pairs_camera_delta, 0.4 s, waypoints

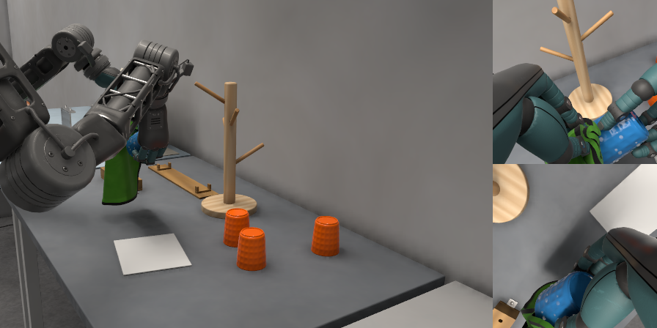R -224 -50 1138, -46 23 85, 25 96 -13, 44, tips 15 17 125, 21 76 126, 4 76 126, -13 68 122. L -254 -92 1175, 16 99 -2, -85 13 -51, 3, tips 16 -32 124, 22 -50 126, 4 -49 126, -12 -47 122. Base. Camera 1262, 2 -96 -27

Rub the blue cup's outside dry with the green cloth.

R: position x=+0 y=+0 z=+0 grip=-15 thumb thumb_x=+2 thumb_y=+28 thumb_z=-6 index index_x=-1 index_y=-18 index_z=-4 middle middle_x=+1 middle_y=-11 middle_z=-2 ring ring_x=+0 ring_y=+0 ring_z=+0 | L: position x=+1 y=+5 z=-1 grip=-3 thumb thumb_x=+6 thumb_y=-45 thumb_z=-24 index index_x=-5 index_y=+28 index_z=-16 middle middle_x=+1 middle_y=+14 middle_z=-8 ring ring_x=+0 ring_y=+0 ring_z=+0 | base forward=+0 left=+0 turn_left=+0.0
